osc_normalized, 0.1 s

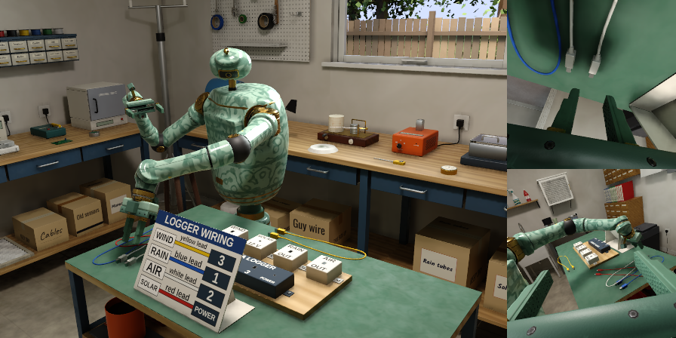R 404 -113 1243, 7 99 -9, 100 -7 -6, 110. L 675 405 961, 45 24 -86, -47 88 0, 33. Base. Camera 1064 1761 1603, -50 -81 -30, -85 53 -3

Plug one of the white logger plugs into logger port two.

[0.000, 0.000, 0.000, 0.000, 0.000, 0.000, -1.00, -0.004, -0.006, -0.042, 0.019, -0.042, -0.007, 0.40, 0.000, 0.000, 0.000]
